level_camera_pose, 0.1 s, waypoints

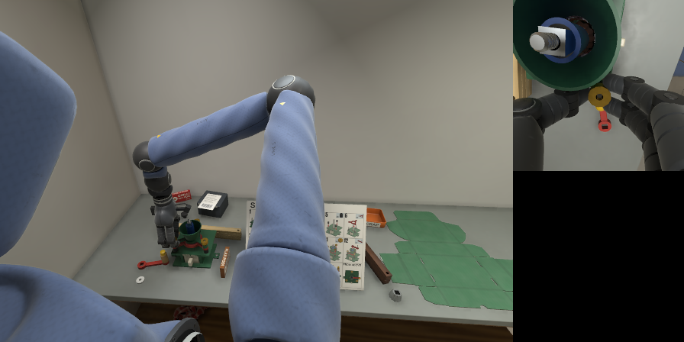R -313 674 640, 0 100 1, 1 1 -100, 13, tips 0 -21 176, 15 14 177, -15 16 177. Base. Camera 798, 0 51 86, 100 1 0
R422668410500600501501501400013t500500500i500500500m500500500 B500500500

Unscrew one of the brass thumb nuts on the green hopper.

R421668410499600501541501409000t500527487i500479492m500478491
